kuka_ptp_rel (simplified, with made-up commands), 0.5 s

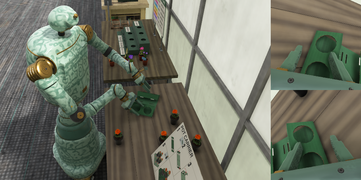R joints 37 4 -63 88 17 -88 -73, 523 31 847, 71 9 -70, -15 -95 -27, 63. L joints 17 42 -33 109 31 -63 -102, 522 263 847, 72 -8 -69, 15 -95 27, 60. Torso joints 353. Base. Camera 831 -1030 1919, -24 74 -63, 95 31 1

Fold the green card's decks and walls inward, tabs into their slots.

R: PTP_REL {A1 -3.35, A2 2.12, A3 2.41, A4 1.40, A5 -2.77, A6 10.30, A7 7.30}
R: GRIP(62.7)
L: PTP_REL {A1 -3.73, A2 -0.50, A3 4.04, A4 -2.05, A5 3.78, A6 9.69, A7 2.67}
L: GRIP(62.8)
